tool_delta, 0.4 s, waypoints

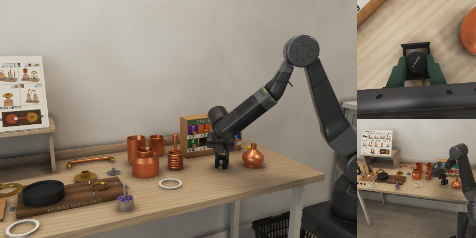R 183 461 1259, 14 86 49, 96 0 -28, 32. Base. Camera 506, 0 23 97, 100 0 0

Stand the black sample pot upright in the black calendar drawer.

R497500506500500500513 B500500500
